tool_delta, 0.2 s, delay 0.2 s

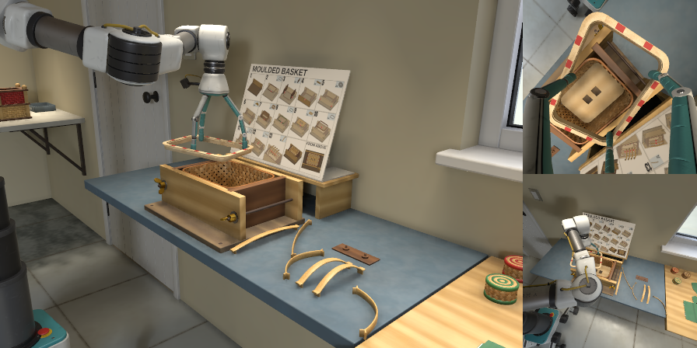R -142 294 1292, -6 100 0, 55 3 84, 163, tips 0 -81 202, 78 44 200, -81 46 199. Base. Camera 483, 0 28 96, 100 0 0

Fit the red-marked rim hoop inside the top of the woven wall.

R468498507500500522512t500470489i512523491m496518495 B500500500
